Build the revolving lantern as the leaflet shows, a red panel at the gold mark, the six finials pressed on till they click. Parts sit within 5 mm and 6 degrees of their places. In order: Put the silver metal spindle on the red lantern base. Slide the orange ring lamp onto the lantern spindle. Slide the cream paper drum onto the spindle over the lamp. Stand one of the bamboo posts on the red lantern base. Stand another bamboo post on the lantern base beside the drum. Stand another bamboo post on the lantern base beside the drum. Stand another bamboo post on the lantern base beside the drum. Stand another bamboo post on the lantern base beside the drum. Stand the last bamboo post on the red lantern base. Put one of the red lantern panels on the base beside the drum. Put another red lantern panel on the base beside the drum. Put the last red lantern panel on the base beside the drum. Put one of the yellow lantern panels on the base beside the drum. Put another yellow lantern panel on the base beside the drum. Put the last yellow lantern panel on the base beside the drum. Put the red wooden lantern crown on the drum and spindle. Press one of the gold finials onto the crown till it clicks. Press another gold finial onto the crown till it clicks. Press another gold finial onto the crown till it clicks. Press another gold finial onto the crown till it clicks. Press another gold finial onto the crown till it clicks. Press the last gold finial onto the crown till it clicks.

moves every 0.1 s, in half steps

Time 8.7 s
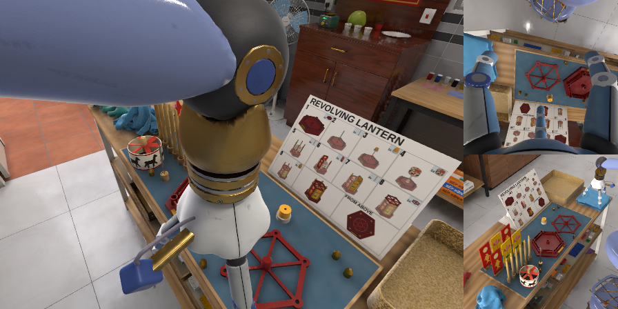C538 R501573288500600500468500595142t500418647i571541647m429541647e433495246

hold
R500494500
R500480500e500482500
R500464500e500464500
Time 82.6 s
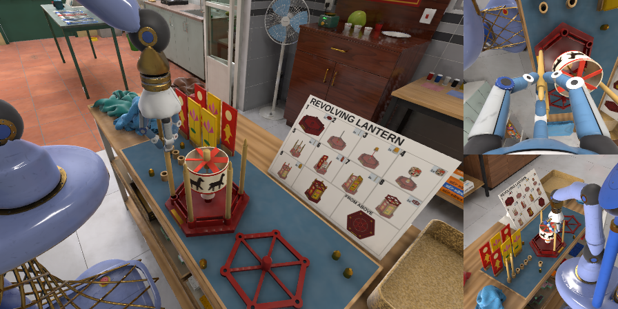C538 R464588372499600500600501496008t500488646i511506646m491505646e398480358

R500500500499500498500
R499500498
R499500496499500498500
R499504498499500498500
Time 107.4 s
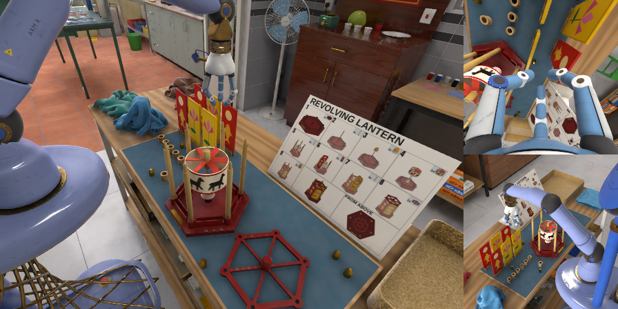C538 R496586431500600499587501550026t500479646i518510646m482511647e424502395

R552518571503476501500
R541514556502482499500
R529510537502488499500
R514504518
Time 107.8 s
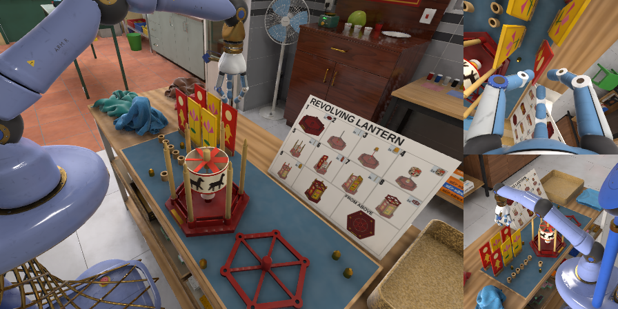C538 R504589442499600499580501560026t500479646i518510646m482511647e435516401

R506500506501498497500
hold
hold
R498516501
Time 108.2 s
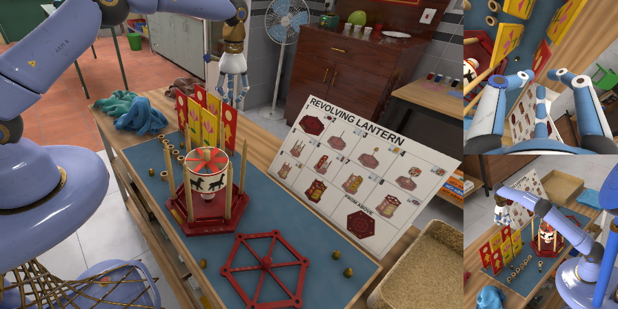C538 R504589442500600499580500560026t500479646i518510646m482511647e435517401

R496532501
R499540503e497510511
R500540500t500503500i498499500m503498500e499512511
R500532500t500505500i496498500m505497500e500508506
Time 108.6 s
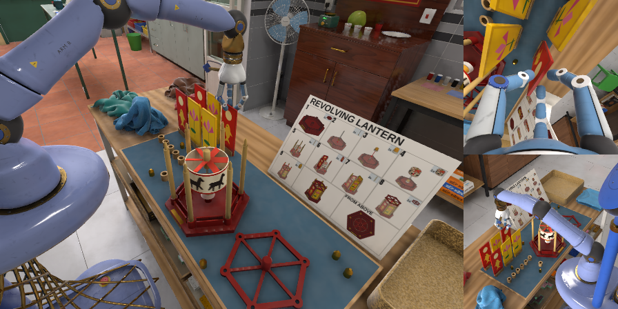C538 R504598443500600499580500560024t500481647i518510646m483510647e435519403

R500520500e501504504
R500510500t500505500i496498500m505497499e501502502
Rt500505500i496498500m505497499
Rt500505500i496498500m505497500
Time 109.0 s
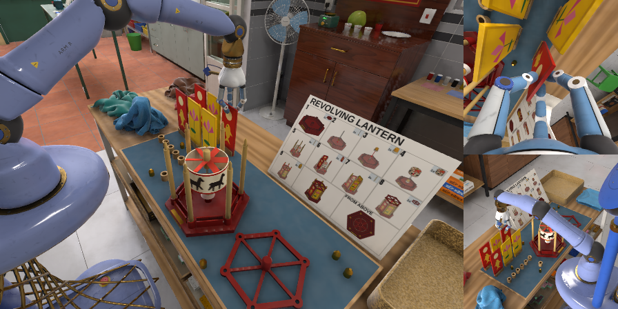C538 R504600443500600499580500560012t500487647i513507647m489507647e435519403

Rt500505500i496498500
Rt500499500i496497500m499500500
Rt500499499i495497499
Ri495496499
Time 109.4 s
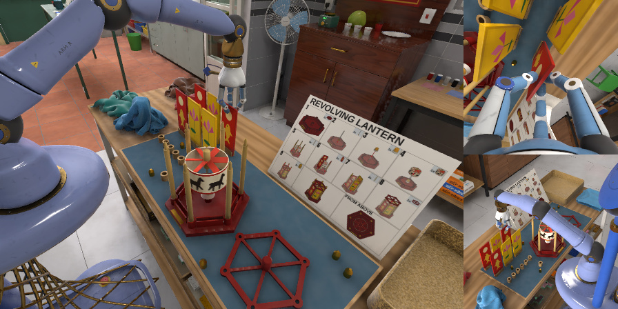C538 R504599443500600500580500560009t500486647i509506647m489507647e435519403

Rt500506497i496497497m506496497
Rt500515494i488492492m516490491
Rt500521488i480487484m523486483
R500498500t500522487i479485482m522485483
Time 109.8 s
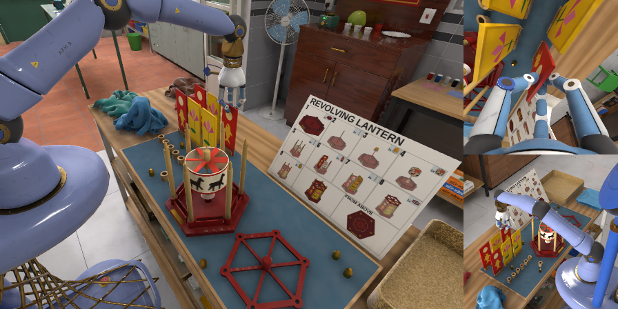C538 R504599443500600499580500560002t500489646i506505645m495505645e435519403

R500488500i478485481m521485482
R499474498t500520488i478485482
R499458498m521486483
R501448496501502502500
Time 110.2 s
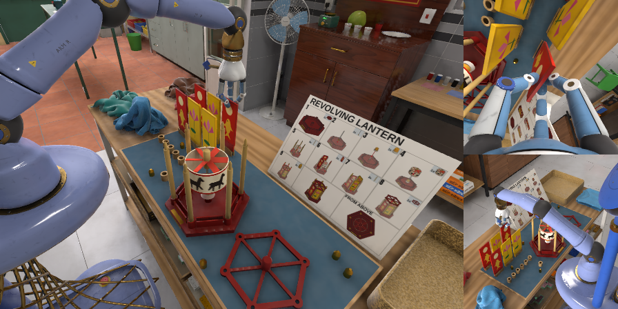C538 R504593443500600500580500560001t500489646i505505645m495505645e434518402

R507448483501512502500
R513452462500524500500
R521464436500530500500
R529474413500534500500
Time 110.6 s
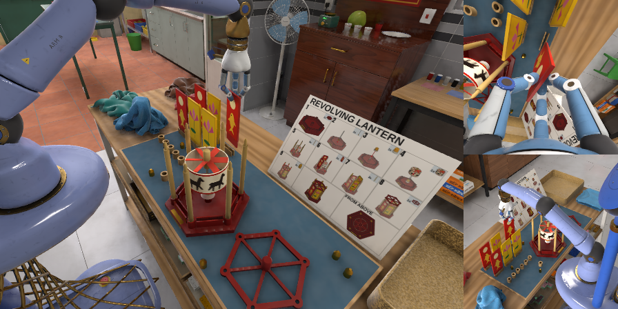C538 R508584433500600500589500545001t500489646i505505645m495505645e435513398

R533484401501536502500
R533490399501534502500
R534494398498534501500
R534496398498534501500e517496474
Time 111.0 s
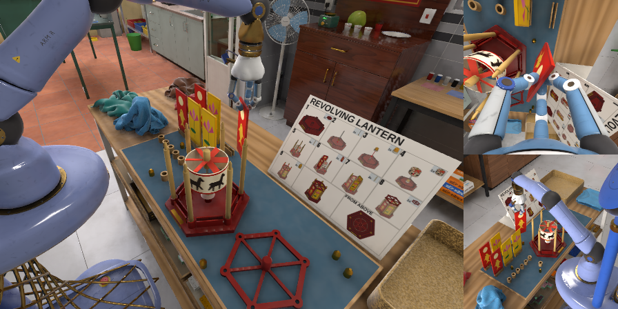C538 R515582411499600501598501521001t500489646i505505645m495505645e437509390

R534496397499534503500
R530496398501534502500
R527496395498534501500
R521498395498534501500
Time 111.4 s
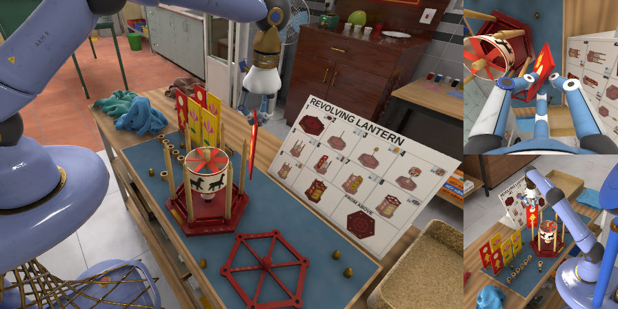C538 R522581389498600501600502496001t500489646i505505645m495505645e442509383

R508502401498536501500
R495508405498536501500
R475518418498534501500
R460526427498534501500
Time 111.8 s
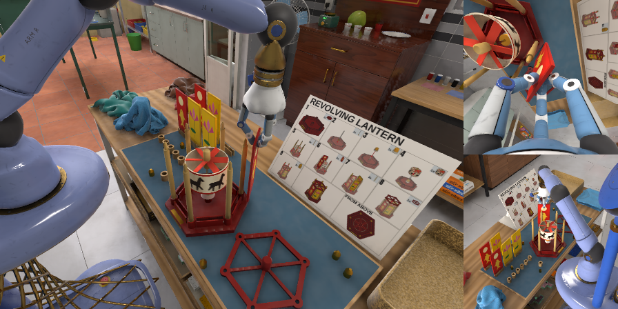C538 R519584370498600501595503470001t500489646i505505645m495505645e442505377

R457524451500526500500
R462518472500516500500
R478510490
R491502499
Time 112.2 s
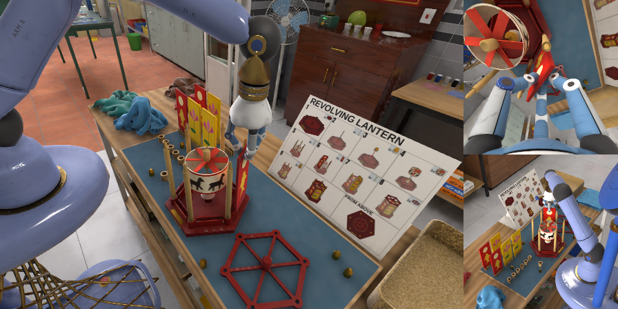C538 R513588364498600501592502460001t500489646i505505645m495505645e437501376

hold
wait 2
R501500502498500501500
R501500502496502501500
R497500503e499504511
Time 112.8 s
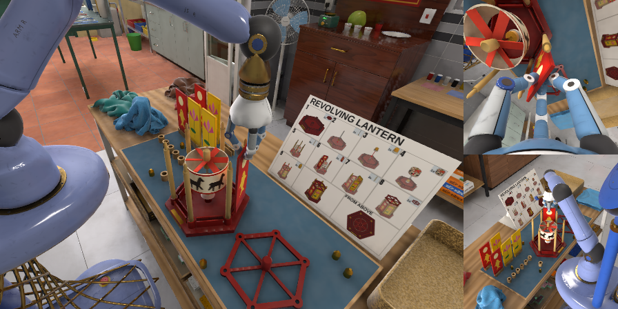C538 R513588365497600500592502460001t500489646i505505645m495505645e437501376

R490500503e494500508
R489500504e491496505
R489500504
R491498505
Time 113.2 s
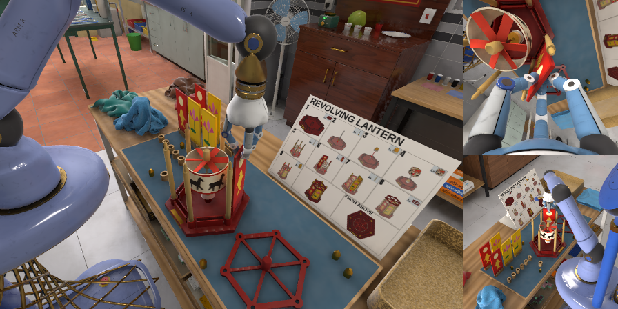C538 R511588365497600499591502460001t500489646i505505645m495505645e435500378

R491500505
R494506502
R498510501
R500512500
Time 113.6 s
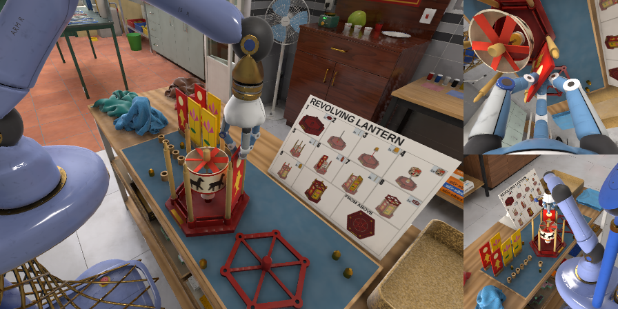C538 R510589366497600499591502460001t500489646i505505645m495505645e435500378

R500512500
R500510500
R500510500
R500512500
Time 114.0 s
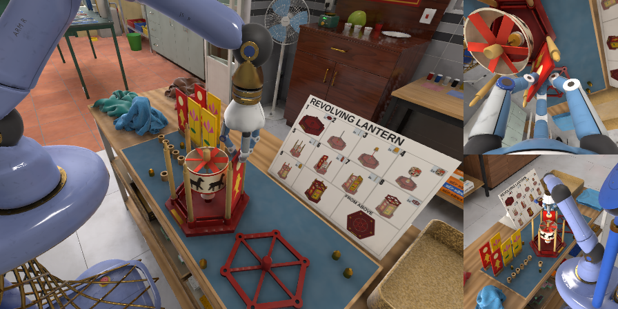C538 R510591366497600499591502460001t500489646i505505645m495505645e436501378

R500512500
R500510500
R500510500
R500512500
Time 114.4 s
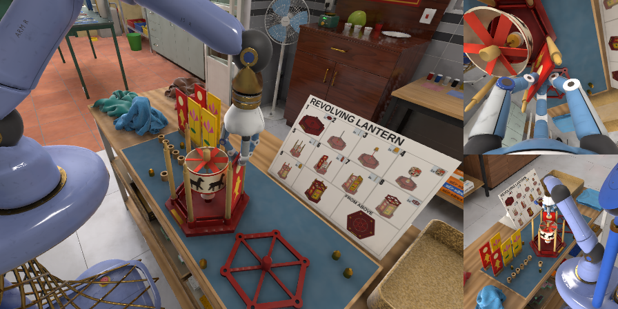C538 R510594366497600499591502460001t500489646i505505645m495505645e436502379

R500512500
R500510500
R499506498
hold
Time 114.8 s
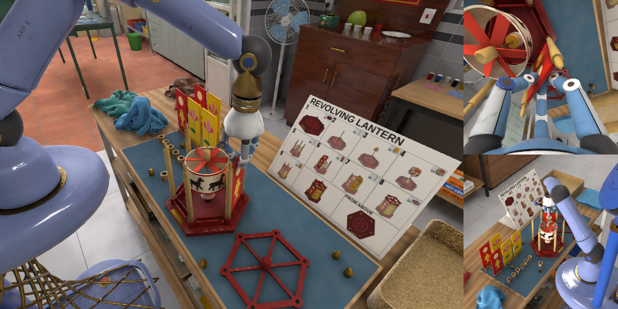C538 R510596366497600499591502460001t500489646i505505645m495505645e437502379

hold
R500500500
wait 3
Rt500518490i480487485m519487485
Rt500509496i491494494m509494494
Rt500499500i500500501m500500501
Ri502500500m498501500
Rt500499499i502501499m498501499
Rt500499499i502501499m498501499
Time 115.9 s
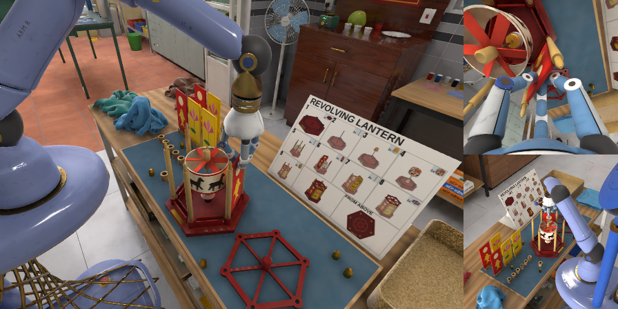C538 R510596366497600499591502460006t500486646i507506645m493507645e437502379

Rt500498500i502501500m498501500
hold
Rt500499500i501500500
R500496500t500494500i507503501m493503501
R500490500i508503501m492503501
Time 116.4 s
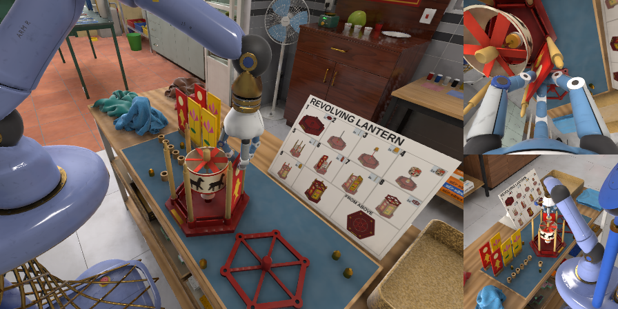C538 R510595366497600499591502460016t500482646i512508646m488509645e437502379

R500478500i507503501m492503501
R498464501i504502501
R494450506500494500500
R488440516500486500500i502500500
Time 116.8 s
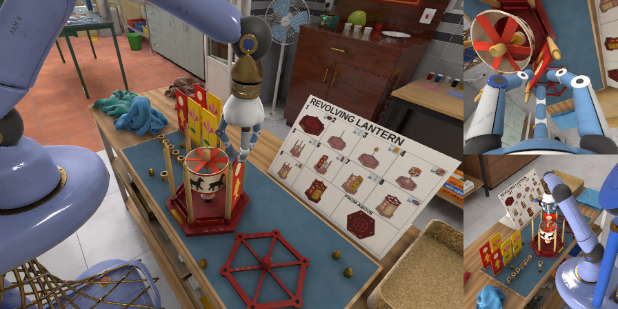C538 R509587367498600499593502462026t500479646i517511647m482511646e434499378

R477446541503478501500i501500500
R463464569503474501500
R454482591500472500500
R450494598500472500500
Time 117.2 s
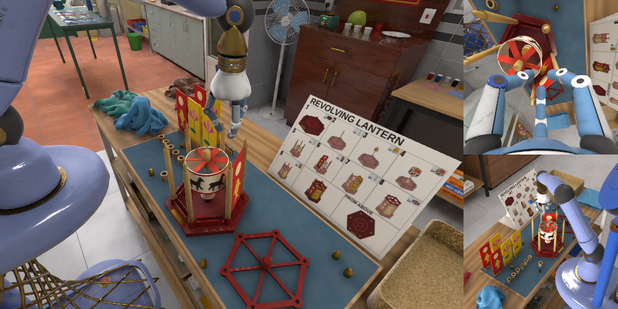C538 R501580382498600500598502481026t500479646i518510646m482511646e425494378

R451502602500470500500
R451506602500470500500
R450506600500472500500
R451508602503472501500e473500528
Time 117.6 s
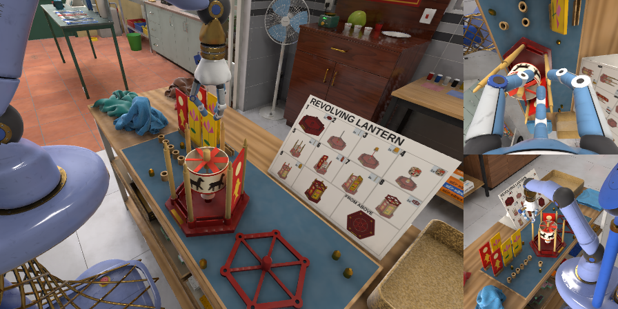C538 R490581404499600499600501502026t500479646i518510646m482511646e417492382

R453510601503472501500
R451512602502472499500
R452512599502472499500
R451512602502472499500
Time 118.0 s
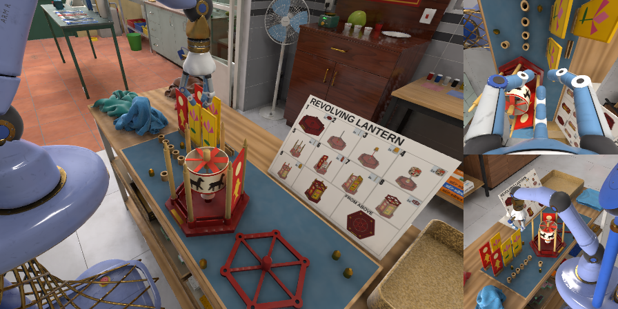C538 R479584425499600500597501523026t500479646i518510646m482511646e412493389

R452512604500472500500
R453510601500472500500
R453512601502472499500
R451512602502472499500
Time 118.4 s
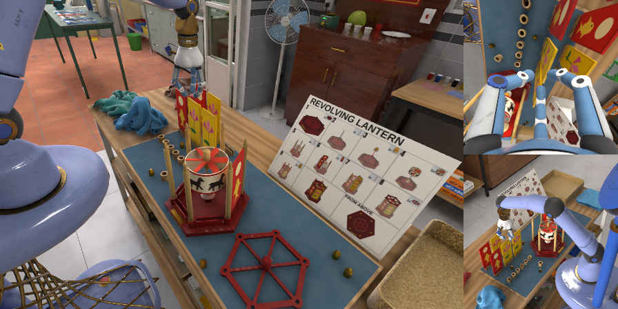C538 R469586447499600499590501543026t500479646i518510646m482511646e410497397

R452512599502472499500
R454512597502474499500e489534545
R463510579502478499500e490532539
R473506559502484499500
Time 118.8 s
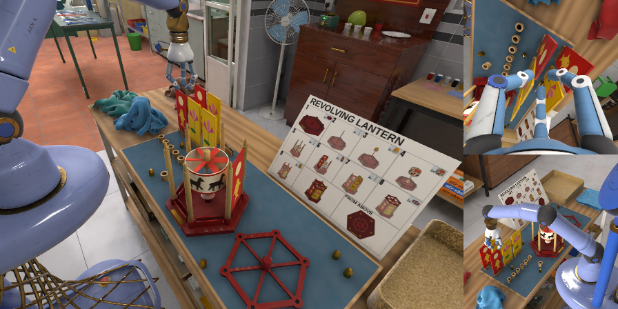C538 R459589466500600499581501558026t500479646i518510646m482511646e408504406

R485502532503490501500
R494500513
hold
hold
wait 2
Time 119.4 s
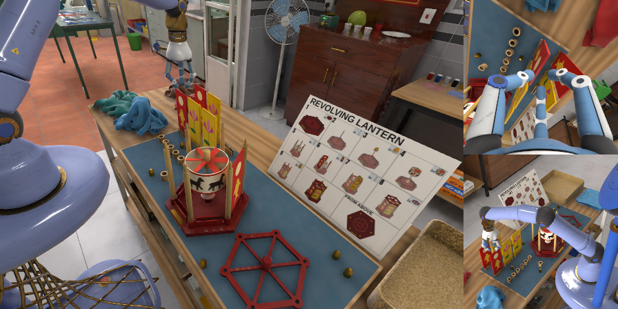C538 R458589469499600500580501560026t500479646i518510646m482511646e408506408

hold
R501500497
hold
hold
hold
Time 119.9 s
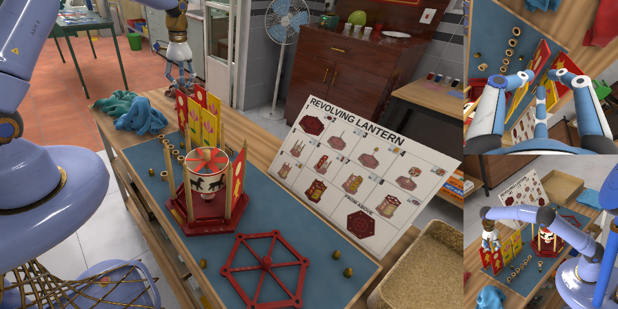C538 R458589468499600500580501560026t500479646i518510646m482511646e408506407

R498516501499500498500
R496532501
R496540501
R497538499t500502500i498499500m501499500
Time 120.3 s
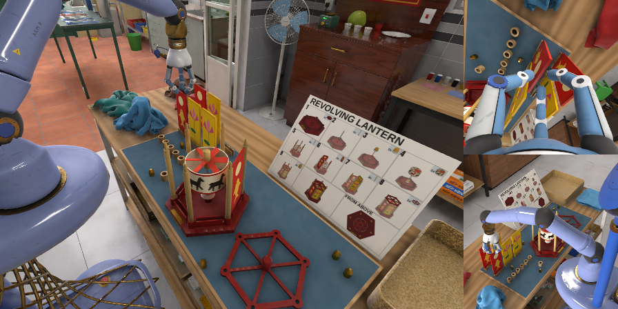C538 R458595469500600500580500560026t500479646i518510647m482511646e408507409

R499532498t500504500i496498500m503498500
R500520500
R500510500t500504500i496497500m503498500
Rt500504500i496497500m503498500
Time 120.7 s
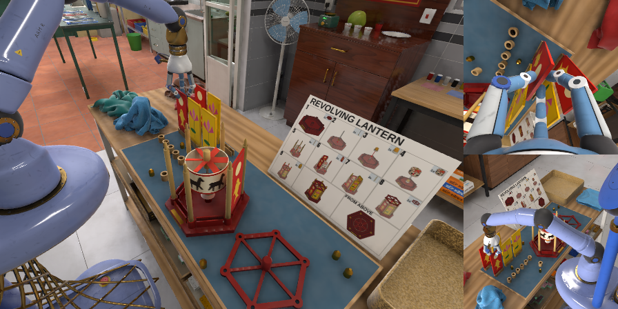C538 R458599468500600500580500560017t500484646i514508647m485509646e408508410

Rt500504500i496497500m503498500
Rt500504500i495498500m503498500
Rt500504500i495498500m504498500
Rt500499500i500500499m504498500
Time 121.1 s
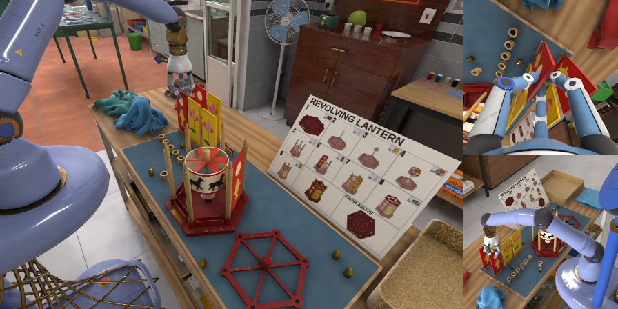C538 R458599468500600500580500560009t500487647i509507647m489507647e408508410

Ri501500499m504497500
Rm504497500
Rm504497500
Rt500505498i495496497m505497497
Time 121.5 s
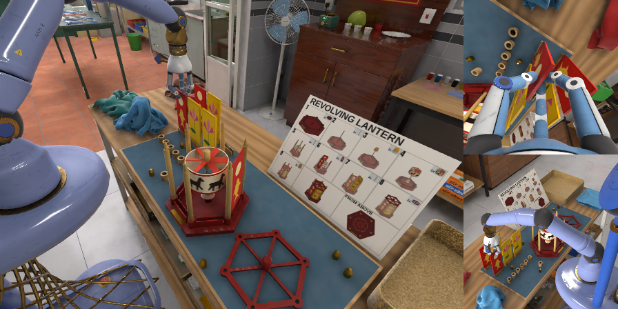C538 R458599468500600500580500560008t500485647i510507646m493505647e408508410

R500498500t500514493i485491491m513491490
R500488500t500521488i477486483m521487482
R500474500t500521488i479487484m520486483
R502460499i479487484m521486482
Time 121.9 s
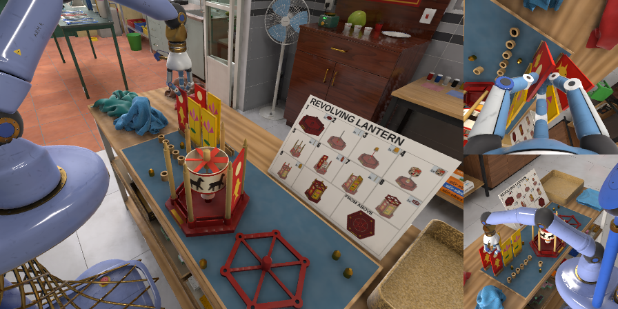C538 R458596468500600500580500560001t500488645i506504644m495504645e408507409

R499450498t500519489
R486448490500502500500
R474450479500504500500
R471462448498506501500
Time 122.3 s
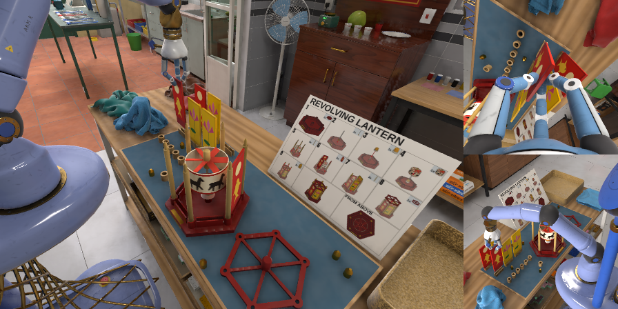C538 R454585465500600500581500559001t500488646i506504644m495504645e405502405

R474474420
R483486401
R489492394
R495494392499502503500
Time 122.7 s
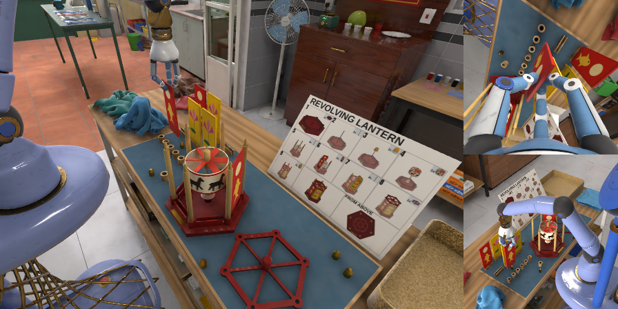C538 R451583444500600500582500558001t500488646i506504644m495504645e400490390

R497496392
R497498392
R496496390
R498496389
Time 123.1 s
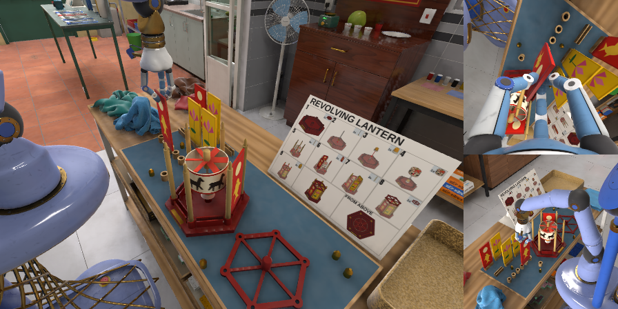C538 R451582421500600500582500557001t500488646i506504644m495504645e398483374

R498498389496502501500
R500498389
R499496393
R500496391
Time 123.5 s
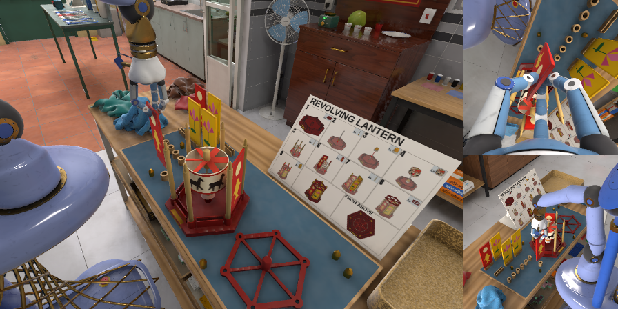C538 R451581398499600500583501556001t500488646i506504644m495504645e394479357

R502498390
R509498392499500503500
R518498393
R534500398496498501500
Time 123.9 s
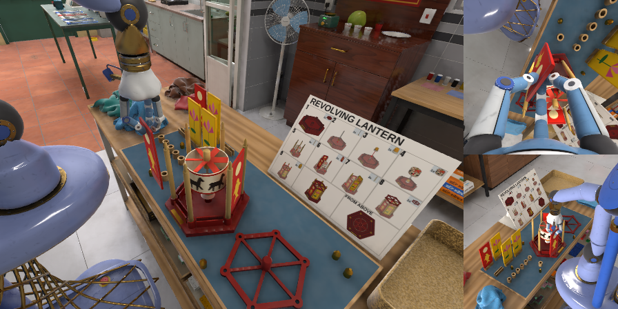C538 R453581376498600500582502557001t500488646i506504644m495504645e390479345

R547504405496496501500
R559514422496496501500
R563524442497496499500
R554530466
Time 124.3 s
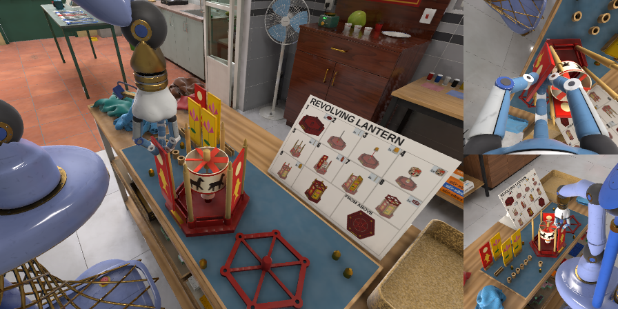C538 R465585361497600499581503559001t500488646i506504644m495504645e396479352

R540528487e543510562
R522518497e526508540
hold
hold
